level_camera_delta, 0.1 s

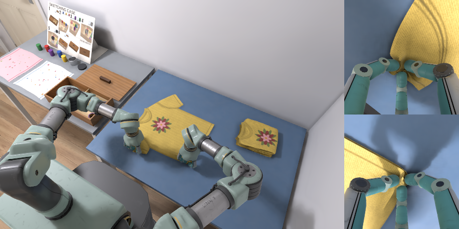R 93 1003 479, 0 100 1, -50 0 -87, 10, tips 0 -13 143, 12 7 144, -10 6 143. L -167 1003 549, 0 100 0, 50 0 87, 11, tips 0 13 144, 12 -6 144, -12 -7 144. Base. Camera 1016, 1 79 61, 100 -1 0

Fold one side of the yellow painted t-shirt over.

R500503500499500500516t500491503i507504502m491505503 L500503500500500500516t500509503i507495503m493496503 B500500500
